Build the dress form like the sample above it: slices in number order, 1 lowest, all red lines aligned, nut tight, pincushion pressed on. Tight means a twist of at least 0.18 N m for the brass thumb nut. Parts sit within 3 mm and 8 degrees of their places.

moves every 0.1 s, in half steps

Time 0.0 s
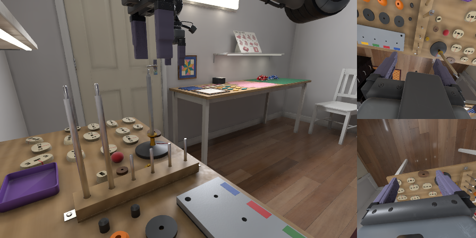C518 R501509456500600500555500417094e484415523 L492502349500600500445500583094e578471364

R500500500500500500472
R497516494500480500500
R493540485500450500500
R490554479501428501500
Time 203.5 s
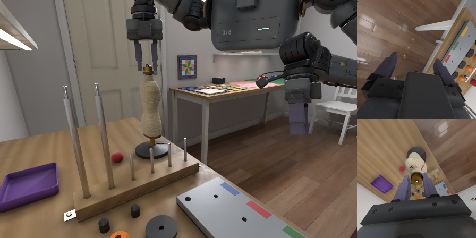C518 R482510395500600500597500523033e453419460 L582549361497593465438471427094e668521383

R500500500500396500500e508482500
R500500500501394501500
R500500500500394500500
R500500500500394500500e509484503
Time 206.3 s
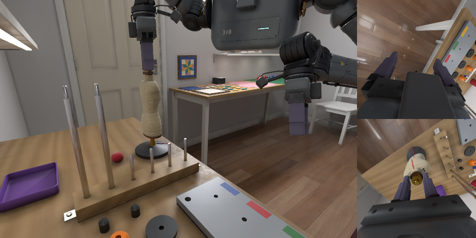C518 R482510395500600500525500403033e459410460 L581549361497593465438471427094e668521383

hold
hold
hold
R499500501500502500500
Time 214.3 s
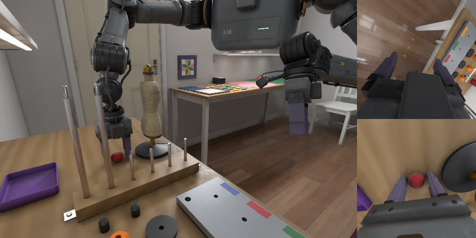C518 R457576379500600500583500556053e456461438 L581549361497593465438471427094e668521383

R500498500500500500494
hold
hold
hold
hold
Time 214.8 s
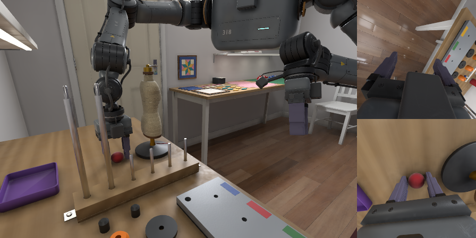C518 R457576379500600500583500556047e456461438 L581549361497593465438471427094e668521383

R500500500500500500494
hold
R500500500500500500494
hold
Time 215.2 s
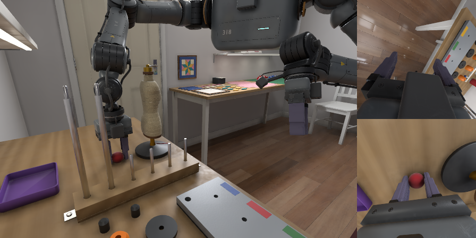C518 R457576379500600500583500556038e456461438 L581549361497593465438471427094e668521383

R500500500500500500494
hold
R500500500500500500494
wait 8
R501462499500502500500
R503422500501504499500e487446513
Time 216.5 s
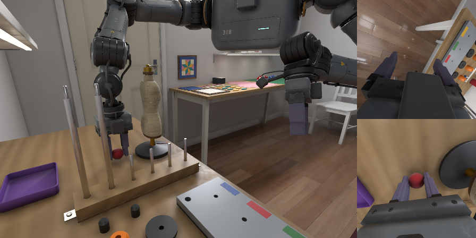C518 R458570378500600499584500555038e455459439 L582549361497593465438471427094e668521383

R506402503501514499500e485434521
R514398506500528500500
R520398503503540500500
R523400500506548500500
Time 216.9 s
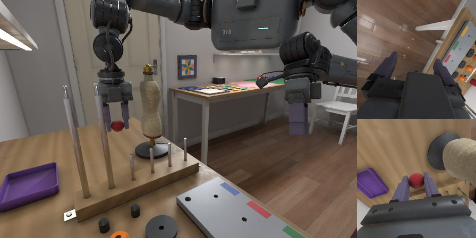C518 R461548379500600501594500533038e452446444 L581549361497593465438471427094e668521384

R528400500506550500500e504450507
R533400504504548501500e506448508
R537402511503544500500e510438510
R541406515501540499500e516422515
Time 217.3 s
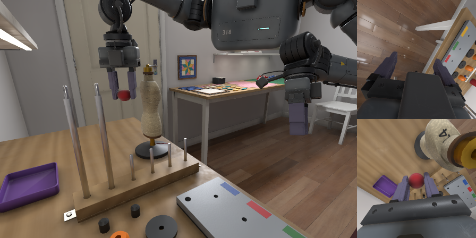C518 R469525381500600503600500498038e453434446 L582549361497593465438471427094e668521383

R543408517500536500500e516424521
R544410518497532500500e516430527
R538422518497526500500e513444527
R531440517497518500500e513456521
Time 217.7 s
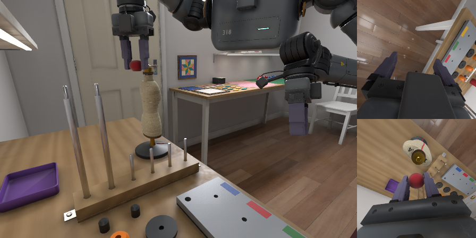C518 R477509384500600501598500478038e457419452 L581549361497593465438471427094e668521383

R521462510500512500500e513466513
R510480504500506500500e510478504
Re504490501
R500498500
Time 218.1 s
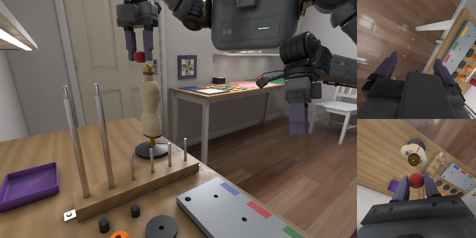C518 R480503386500600500596500472038e459414454 L581549361497593464438471427094e668521383

hold
hold
hold
R507500524500500500490
R515502545
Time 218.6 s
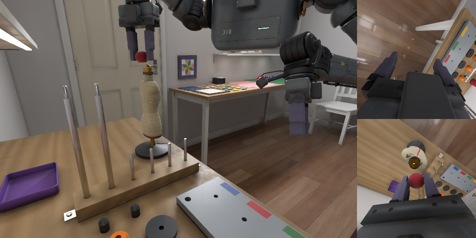C518 R481503389500600500596500472038e458414456 L581549361497593464438471427094e668521384

R513504544
R509504531
R504504516
R501504504
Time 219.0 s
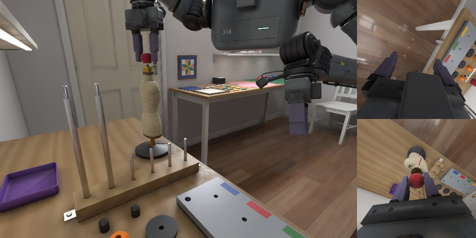C518 R482504395500600500596500472037e455414461 L581549361497593465438471427094e668521384

R500508500
R500510500
R500510500
R500508500
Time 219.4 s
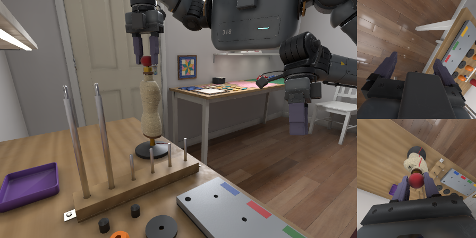C518 R482506395500600500596500472037e455415460 L581549361497593465438471427094e668521384

R500508500
R500510500
R500512500
R500514500
R500516500
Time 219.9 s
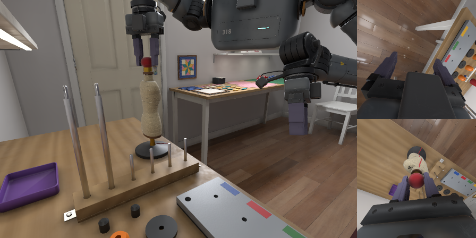C518 R482507395500600500596500472037e455416460 L581549361497593465438471427094e668521384

R500518500
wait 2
R500510500e501500499
R500504500e503496500
R500500500e501496501
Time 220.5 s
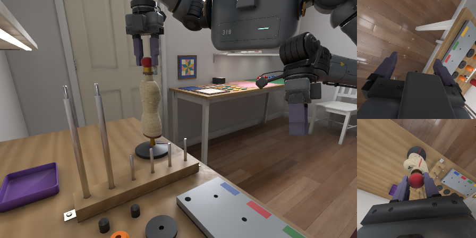C518 R482507395500600500596500472037e455415460 L581550361497593465438471427094e668521384

R500496500
R500494500
hold
hold
R499496499
R499500499500500500533
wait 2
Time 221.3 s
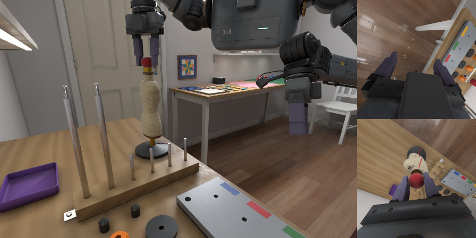C518 R482507395500600500596500472037e455415460 L582549361497593465438471427094e668521383

hold
hold
R500500500
hold
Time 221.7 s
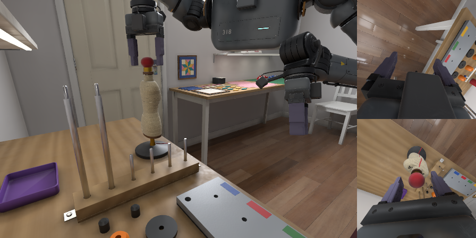C518 R482507395500600500596500472070e455415460 L581549361497593465438471427094e668521383

hold
R500496500
R501472501
R504446507
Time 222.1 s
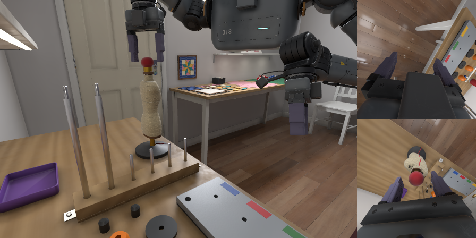C518 R483502395500600500596500472070e455414461 L582549361497593465438471427094e668521383

R513444530e509466537
R525456555e510460552
R532466568e505468558
R533470566e499482555
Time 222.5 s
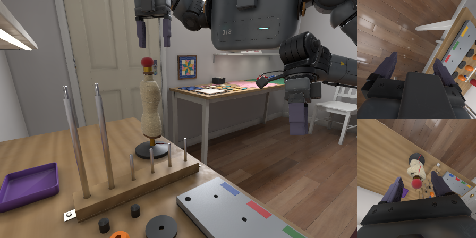C518 R487494405499600500596501472070e457407471 L581549361497593465438471427094e668521384

R527474558e498490548
R522480546
R513490527
hold
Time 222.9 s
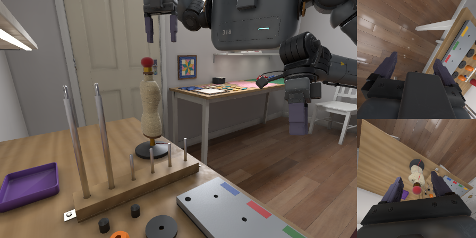C518 R492489415499600500596501472070e457405479 L581549361497593465438471427094e668521384

R500500500
hold
hold
hold
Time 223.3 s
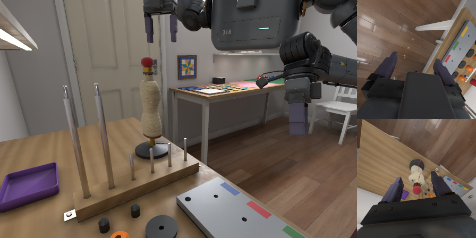C518 R492489415500600500596500472070e457405479 L581549361497593465438471427094e668521383

hold
hold
hold
hold
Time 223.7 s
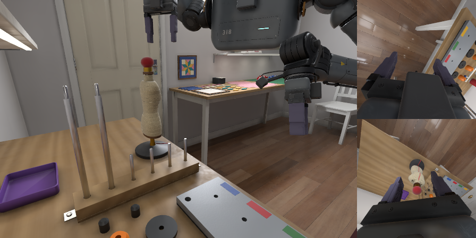C518 R492489415500600500596500472070e457405479 L581549361497593465438471427094e668521383

done
